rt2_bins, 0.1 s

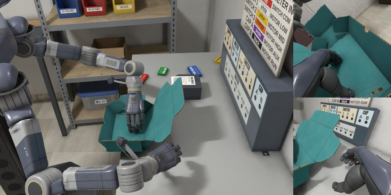R 522 -404 886, 16 55 -82, 93 19 31, 62, tips 14 8 124, 21 85 125, 4 85 125, -13 86 121, -28 88 109. L 475 -134 816, 1 -1 -100, 30 95 -1, 83, tips 16 4 124, 20 -94 125, 3 -93 124, -12 -96 122, -28 -96 106. Base. Camera 340 -991 1614, 18 77 -61, 96 -26 -4

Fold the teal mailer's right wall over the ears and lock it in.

0 126 137 131 128 128 128 91 128 128 128 128 128 128 128 128 128 128 128 128 128 128 128 128 128 128 128 128 128 41 128 128 128 128 128 128 128 128 128 128 128 128 128 128 128 128 128 128
